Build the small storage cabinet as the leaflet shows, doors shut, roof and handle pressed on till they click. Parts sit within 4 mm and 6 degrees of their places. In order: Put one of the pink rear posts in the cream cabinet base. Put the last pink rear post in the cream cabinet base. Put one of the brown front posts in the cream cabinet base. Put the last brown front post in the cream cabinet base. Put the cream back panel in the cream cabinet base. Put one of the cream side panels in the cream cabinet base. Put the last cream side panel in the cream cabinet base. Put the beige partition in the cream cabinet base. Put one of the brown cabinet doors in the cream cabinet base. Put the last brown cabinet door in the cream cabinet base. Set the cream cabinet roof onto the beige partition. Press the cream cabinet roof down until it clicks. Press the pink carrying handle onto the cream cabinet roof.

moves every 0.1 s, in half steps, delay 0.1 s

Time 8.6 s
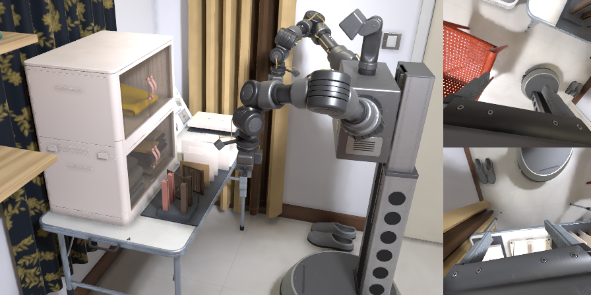C526 R568683748500600500481500402110e609602790 L522681551500600500518500598110e567592514

hold
R500496500 L500496500
R500484500e500486500 L500486500e500486500
R500470500e500470500 L500470500e500470500
R500458500e500458500 L500456500e500458500
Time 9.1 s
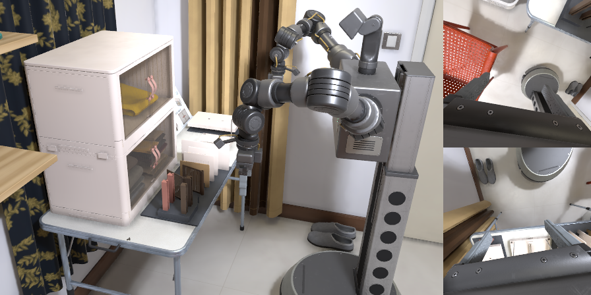C526 R568681748500600500482500402110e609602790 L521679551500600500518500598110e568591514

R502448500e502452500 L502448500e502452502
R500448500e502452500 L502448500e502452502
R500452500e500454500 L500452500e500454500
R500456500e500456500 L500456500e500456500
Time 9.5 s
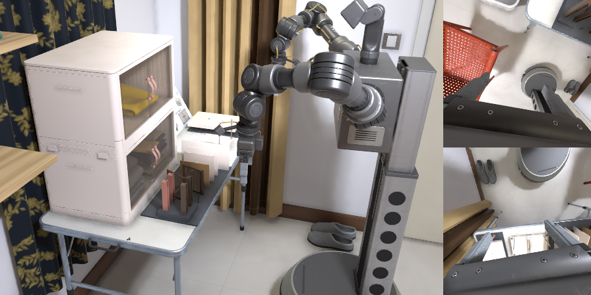C526 R568671748500600500481500402110e610592790 L522669551500600500518500598110e568581514

R500458500e500458500 L500458500e500456500
R500458500e500458500 L500458500e500458500
R500458500e500458500 L500458500e500458500
R500456500e500456500 L500456500e500458500
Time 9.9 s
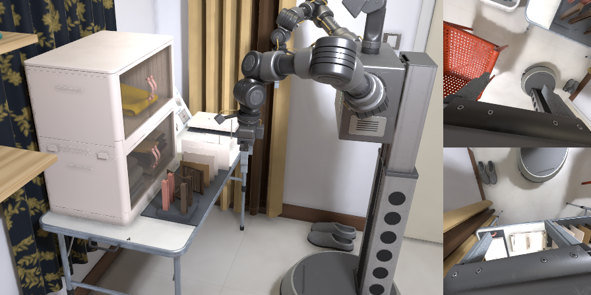C526 R568661748500600500481500402110e610583790 L522660551500600500518500598110e568572514

R502458500e500458500 L500458500e500458500
R500460500e500460500 L500460500e500458500
R500466500e498462500 L500466500e498462498
R500476500e496468501 L500476500e495470497
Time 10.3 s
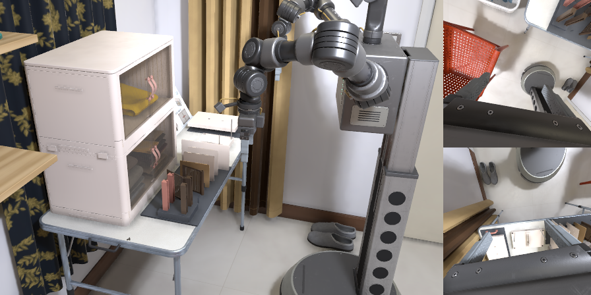C526 R568653747500600500481500402110e610574790 L522651551500600500518500598110e568563514

hold
hold
L500500500
hold
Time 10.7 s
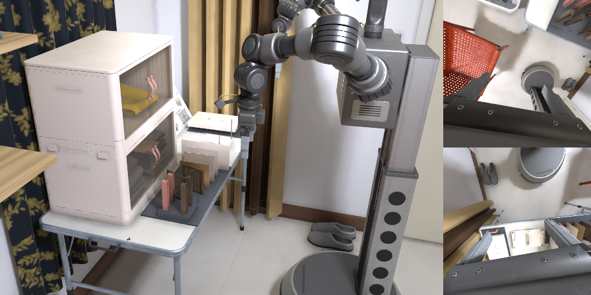C526 R568651747500600500481500402110e609570790 L522649551500600500518500598110e567560514

hold
hold
L500500500
L500506498502500502500
L497514492505502503500
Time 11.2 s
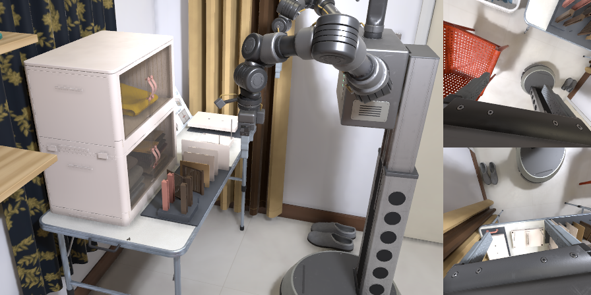C526 R568651747500600500481500402110e609570790 L522649551500600500518500598110e567559514

L494524489505504505500
L493534485507504507500
L493546481510504508500e514538467
L492556479512504512500e521548460
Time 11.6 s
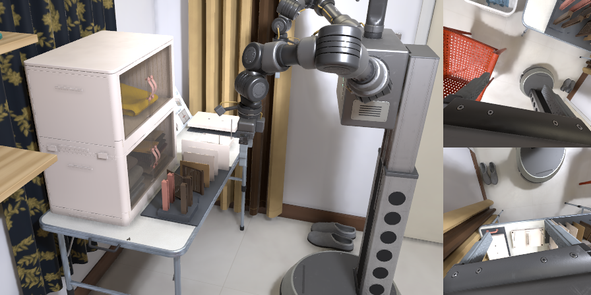C526 R568651748500600500481500402110e609570790 L520655548496600505521496598110e569564510

L492564477513504516500e526562455
L494574479513502518500e532574452
L498584478514502520500e538584451
L502592479512500520500e546592449
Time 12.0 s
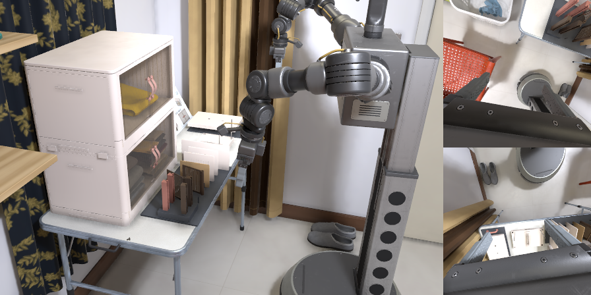C526 R568651747500600500481500402110e609570790 L519670544485598514524490597110e574576501

L507598481512498520500e549602455
L515604483510496521500e558612459
L522610488508492523500e567620468
L531612494506488521500e571622475
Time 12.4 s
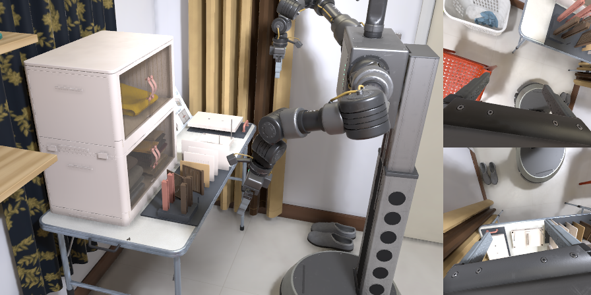C526 R568651747500600500481500402110e609570790 L521691540471593521524486596110e584597492

L541616501503486518500e576626484
L552616507499484514500
L562618517496482513500
L574614525495480507500
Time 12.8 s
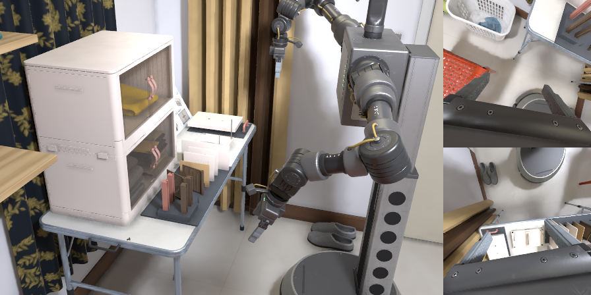C526 R568651747500600500481500402110e609570790 L530715540458589518516487598110e599622489

L585610533494480501500e585616533
L593602542493480495500e581606542
L601596553492482491500e583602552
L609588564491482485500e582600562
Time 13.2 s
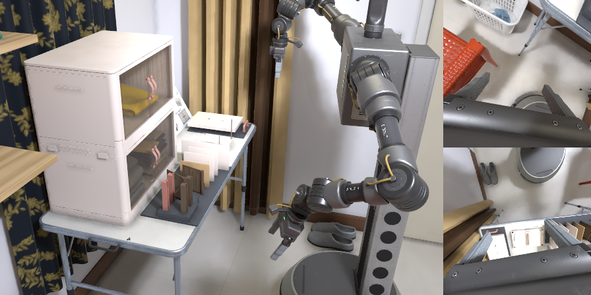C526 R568651747500600500481500402110e609570790 L548738548456590508502491600110e617647495

L613576573493484481500e577590569
L609562578494486479500e570578573
L609552584496490476500
L605540587496492476500
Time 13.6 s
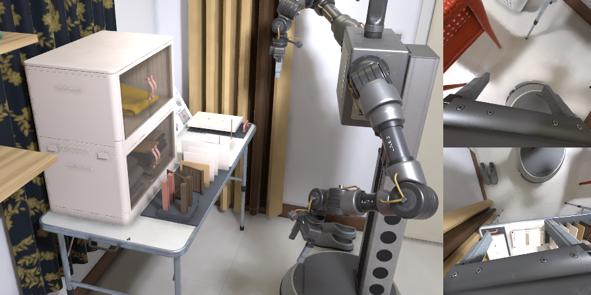C526 R568651747500600500481500402110e609570790 L571753563469595500490497599110e633666509

L597530586498494476500e556552575
L591520585500496476500e552546574
L581512577502496477500
L572506570502498479500
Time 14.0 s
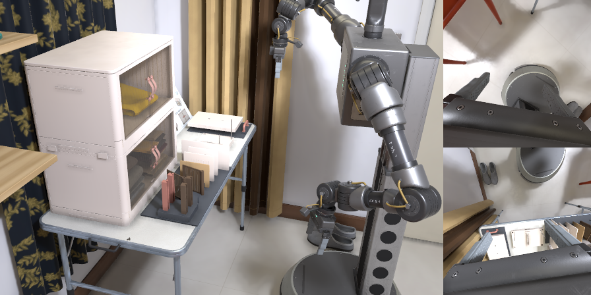C526 R568651748500600500481500402110e609570790 L590758582486599498486500599110e644678525

L560502560503500481500
L543498549503500485500
L535498536502500489500
L522498522501500494500
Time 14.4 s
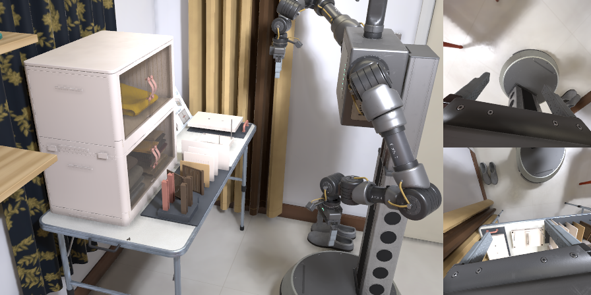C526 R568651747500600500481500402110e609570790 L602759593498600500485500599110e650682535

hold
hold
L500500500
hold
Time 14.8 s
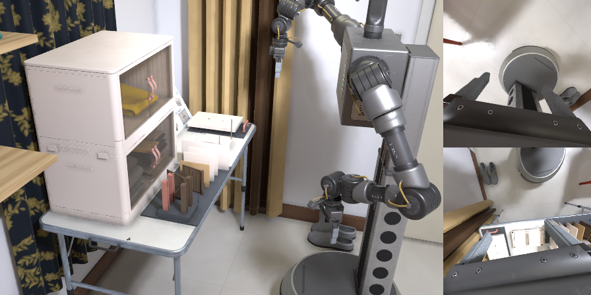C526 R568651747500600500481500402110e609570790 L604759595500600500485500599110e651683537

hold
B500500501
B500500506
B500500514
B500500524
B500500532
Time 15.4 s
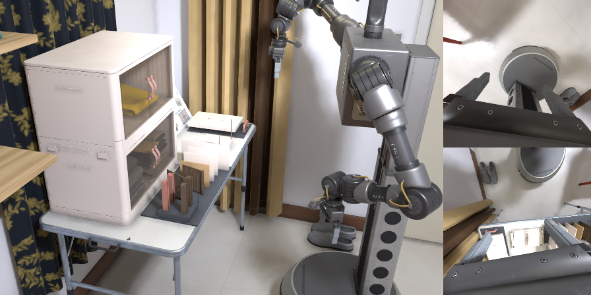C526 R566651746500600500483500401110e606570790 L604758595500600500484500599110e653683537

R498500498 B500500540
B500500548
L502500500 B500500555
B500500561
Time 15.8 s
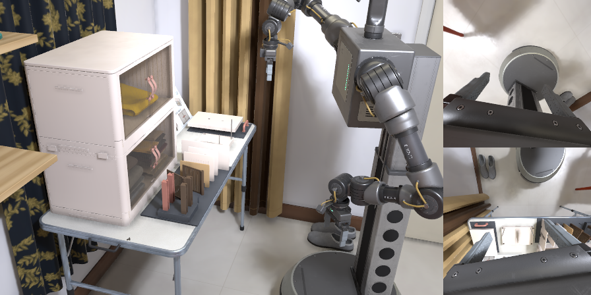C526 R554651736500600500495500400110e589570784 L610759590500600500472500596110e665683539

R500500498 B500500567
B500500572
R500498498 B500500577
R500498498 B500500579
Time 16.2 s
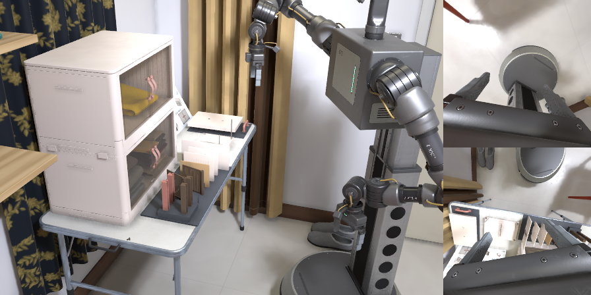C526 R537651716500600500515500401110e562570770 L621759584500600500454500589110e684683544

B500500581
B500500582
B500500584
B500500581
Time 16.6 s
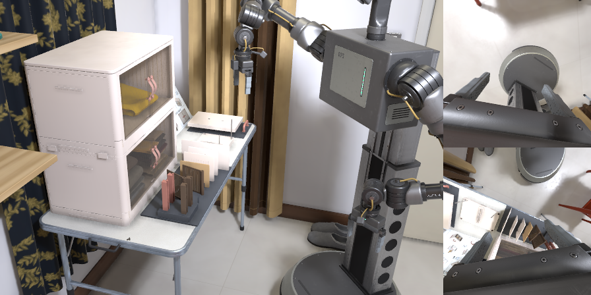C526 R522651688500600500538500408110e533570746 L636759580500600500434500575110e707683556

B500500579
B500500576
B500500572
B500500569
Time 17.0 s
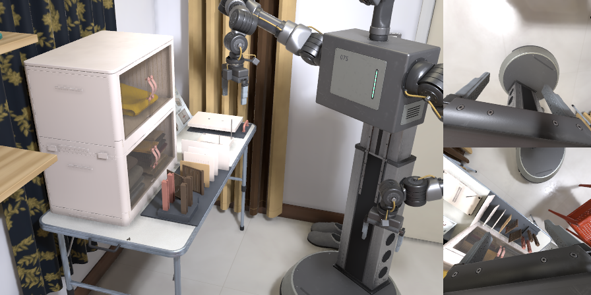C526 R515651657500600500559500419110e512570717 L650759580500600500418500557110e725683574

B500500563
B500500557
R500500502 B500500550
B500500543
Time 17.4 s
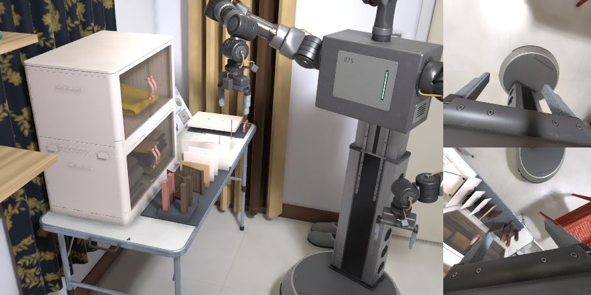C526 R514651632500600500573500432110e500570689 L662759582500600500408500540110e737683590

B500500535
B500500526
B500500517
R499500504 B500500509
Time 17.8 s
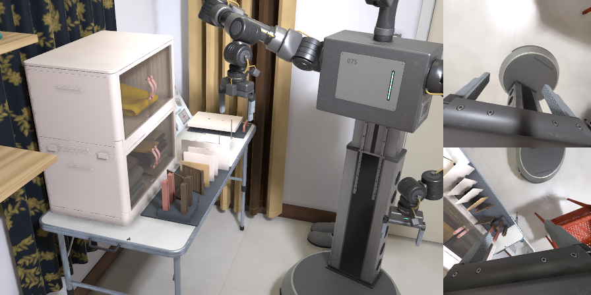C526 R516651618500600500580500441110e495570674 L668759584500600500405500530110e742683601

hold
hold
R500500500
L500500498
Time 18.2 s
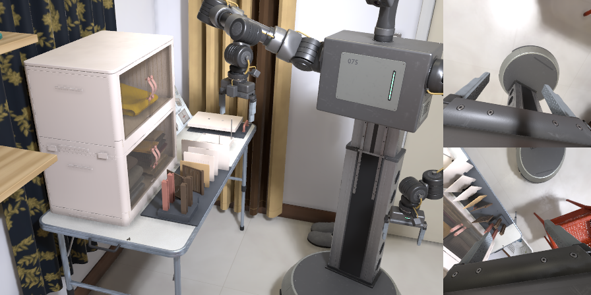C526 R516651616500600500581500442110e495570672 L669759585500600500404500528110e743683602

hold
hold
hold
B502500497
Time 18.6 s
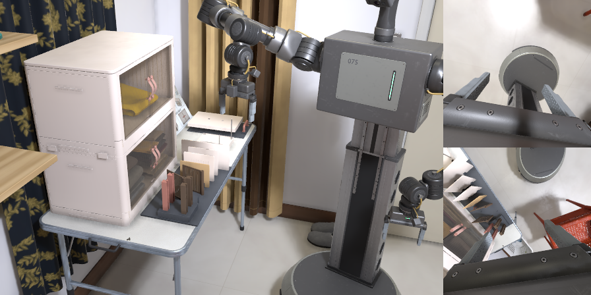C526 R516651616500600500581500442110e495570672 L669759584500600500404500528110e742683603

B506500489
B511500477
L498500498 B516500466
R496502501 B520499457
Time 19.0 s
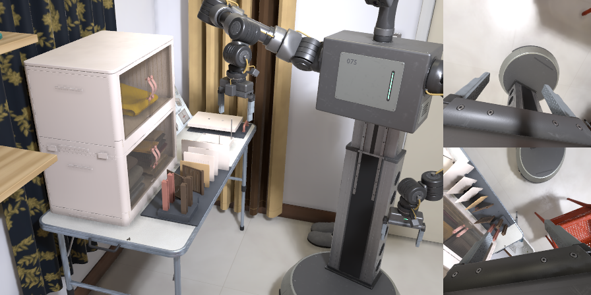C526 R514651618500600500579500439110e494570675 L666759582500600500405500532110e740683597

B525499447
R498500502 B529498439
L498500500 B532498434
B535498429
